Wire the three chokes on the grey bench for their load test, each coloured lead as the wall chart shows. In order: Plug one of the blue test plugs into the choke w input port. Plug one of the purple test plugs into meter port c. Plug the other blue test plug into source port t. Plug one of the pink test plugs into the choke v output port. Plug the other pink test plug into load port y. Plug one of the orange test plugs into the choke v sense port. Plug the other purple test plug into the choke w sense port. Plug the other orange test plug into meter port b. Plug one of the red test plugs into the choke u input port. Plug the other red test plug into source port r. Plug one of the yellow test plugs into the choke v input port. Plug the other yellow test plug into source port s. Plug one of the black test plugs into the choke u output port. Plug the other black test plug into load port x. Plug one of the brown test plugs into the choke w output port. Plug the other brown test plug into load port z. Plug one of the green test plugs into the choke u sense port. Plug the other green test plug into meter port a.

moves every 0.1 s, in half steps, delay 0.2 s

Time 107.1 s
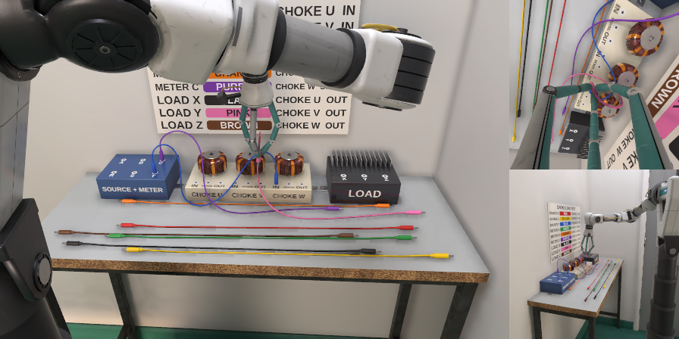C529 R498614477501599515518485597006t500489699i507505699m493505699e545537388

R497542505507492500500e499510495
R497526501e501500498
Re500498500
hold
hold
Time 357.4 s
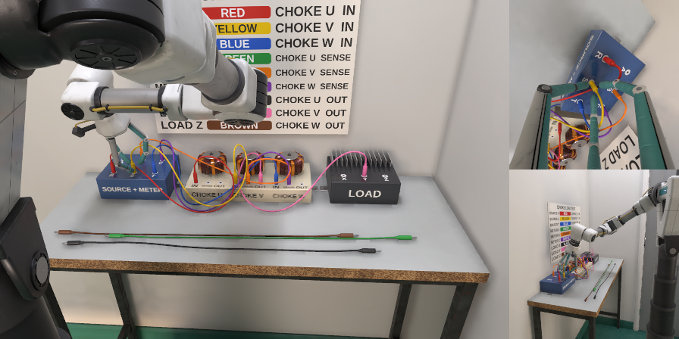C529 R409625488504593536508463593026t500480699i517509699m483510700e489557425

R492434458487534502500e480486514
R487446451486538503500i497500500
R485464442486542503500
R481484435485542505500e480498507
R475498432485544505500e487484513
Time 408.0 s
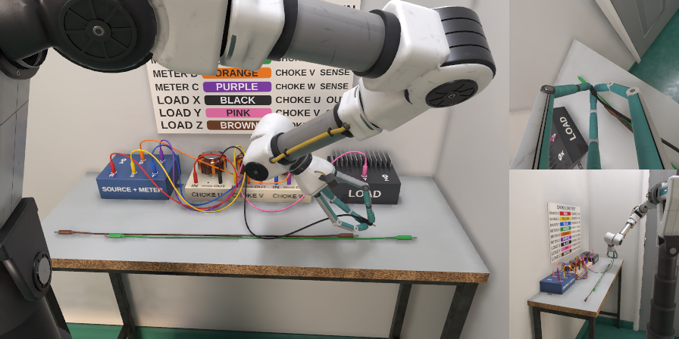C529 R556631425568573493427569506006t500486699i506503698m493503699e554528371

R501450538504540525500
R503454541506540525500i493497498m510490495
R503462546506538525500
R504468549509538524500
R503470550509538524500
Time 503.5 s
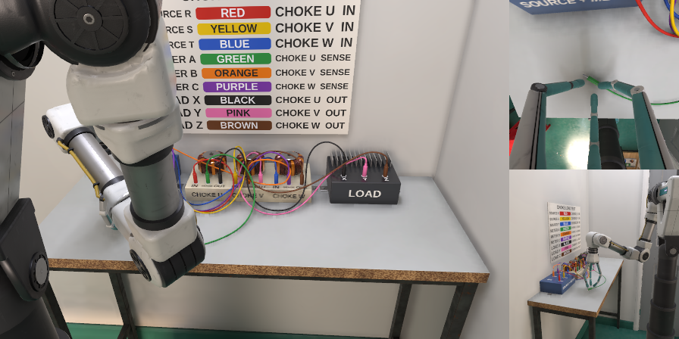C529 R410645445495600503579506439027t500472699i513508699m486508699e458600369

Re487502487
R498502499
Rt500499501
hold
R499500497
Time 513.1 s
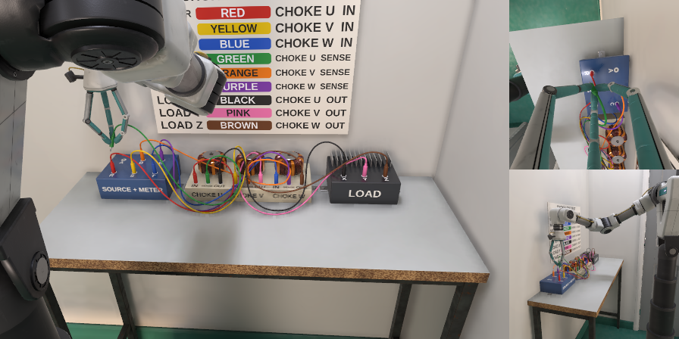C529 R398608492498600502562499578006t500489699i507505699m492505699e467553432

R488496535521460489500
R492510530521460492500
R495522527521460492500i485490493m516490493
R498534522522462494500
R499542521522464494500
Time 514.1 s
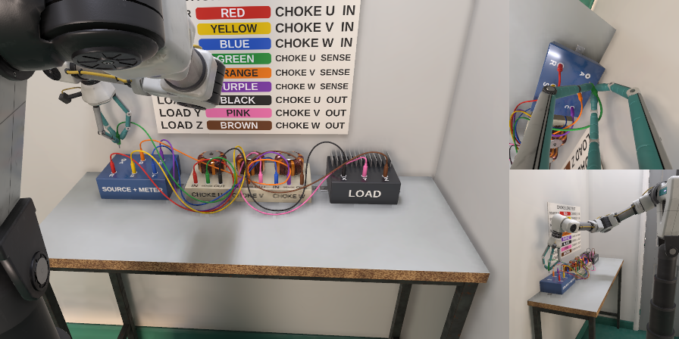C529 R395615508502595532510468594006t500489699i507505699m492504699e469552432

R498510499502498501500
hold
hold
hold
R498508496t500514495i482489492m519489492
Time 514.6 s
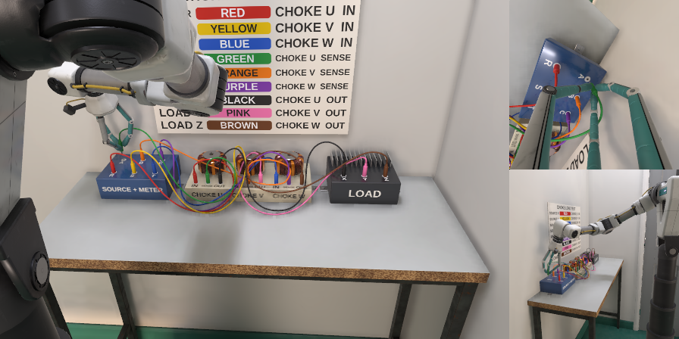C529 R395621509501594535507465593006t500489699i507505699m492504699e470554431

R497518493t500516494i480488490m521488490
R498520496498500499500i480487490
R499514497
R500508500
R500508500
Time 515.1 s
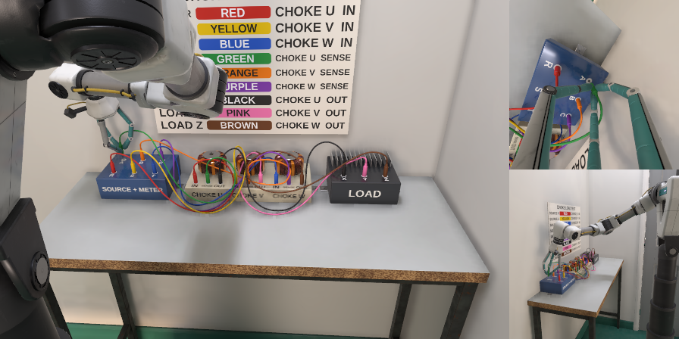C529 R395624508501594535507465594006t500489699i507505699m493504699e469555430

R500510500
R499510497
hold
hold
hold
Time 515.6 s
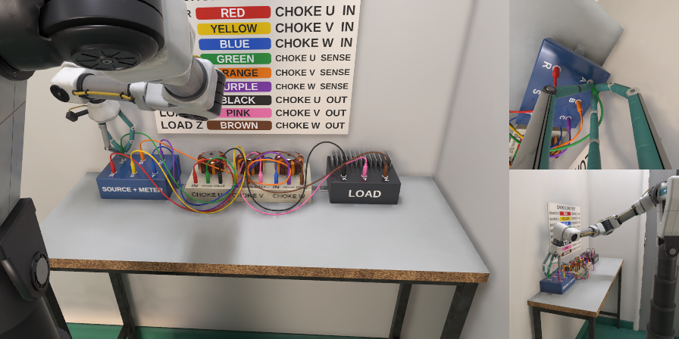C529 R395626509501594535507466594006t500489698i507505699m493505699e469556430

R499508497t500516494i479487490m522487490
R499512495t500517494i478486489m522486489
R499516495
R499518495
R500518496
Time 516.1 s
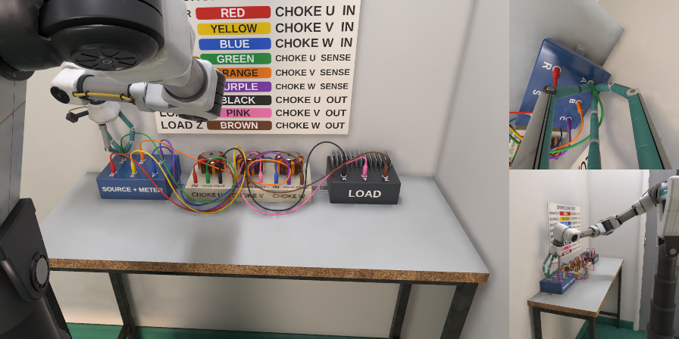C529 R395627508501594535507465594006t500490698i506505699m493505699e469557429

R500522496
R500524496
R501528494
hold
hold
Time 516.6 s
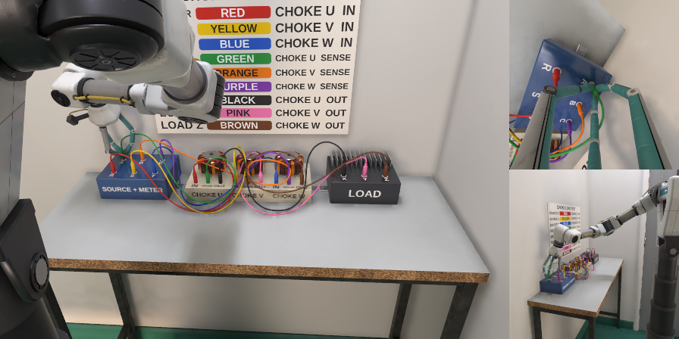C529 R395628508500594535507465593006t500491698i506506699m493506699e469557429

hold
R500512496t500513495i481487491m519487491
R500506496t500502499i494494496m506495496
R500502496t500489501i509503500m491503500
R501496494t500485501i514506500m486506500
R500480493500500500500t500484502i515506501m485507501
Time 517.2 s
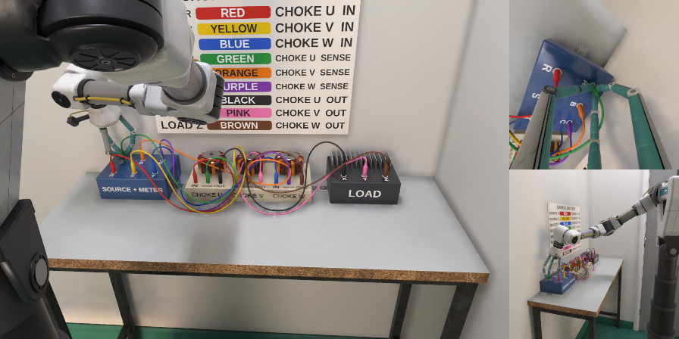C529 R395629508500594535506465594006t500490698i507506699m493506699e468558429

R499458490t500489501i509504501m488506501
R498432480497496501500i502501501m493504501
R502416466496492500500i499500500e529470515
R509410450491486499500t500502500m501500500
R522416432487480499500t500504500m504498500
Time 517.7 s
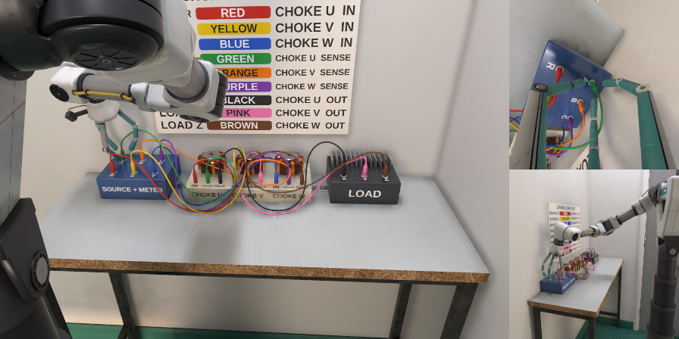C529 R395624507500594534506466594042t500472700i522513700m475513700e470556429

R540426417483478497500t500504500
R558436411483476497500
R571446407483476497500
R577452406481476496500m501500500
R580454405481476496500e591476480
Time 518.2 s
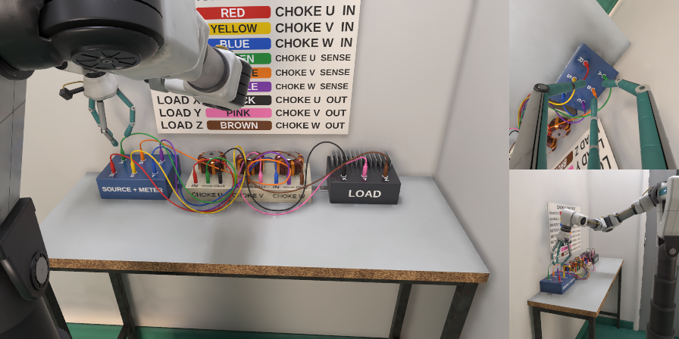C529 R401606492497597526492474596037t500475700i521512699m478512700e483551430

R580454405482476494500
R580454405482476494500e591454480
R580454405481476493500e591442480
R579454407481476493500e591428480
R577458411482476491500e586428477
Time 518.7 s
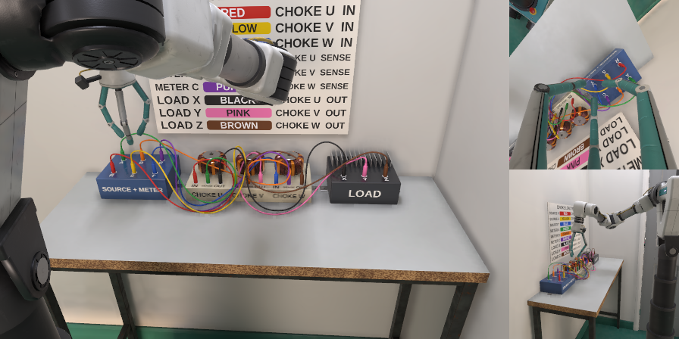C529 R419597471496599514474486596036t500475700i521512699m479512700e503546425

R567462419485480494500e572442473
R554468432487484495500
R533480457490490497500
hold
R501496494
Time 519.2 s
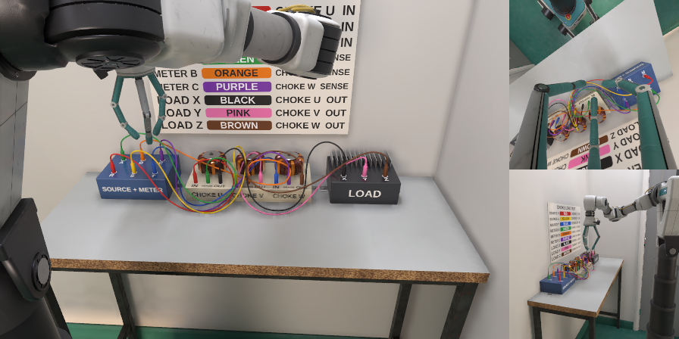C529 R435588452499600502458497591036t500475700i521512699m479512700e520533420

hold
hold
hold
hold
hold
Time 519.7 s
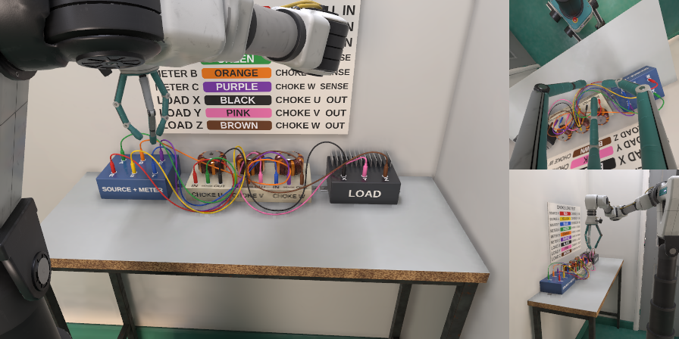C529 R437587450500600500456500590036t500475700i521512699m479512700e522532419

hold
hold
hold
hold
hold
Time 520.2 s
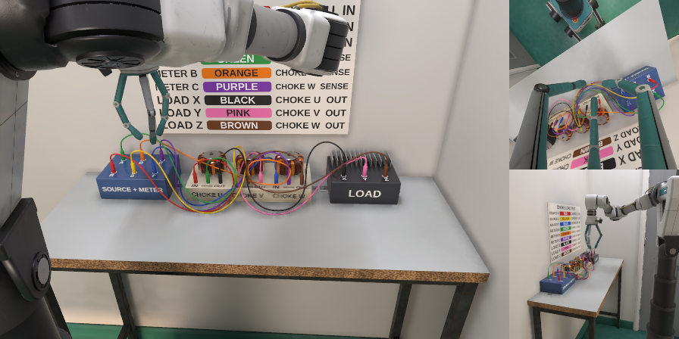C529 R437587450500600500456500590036t500475700i521512699m479512700e522532419

done
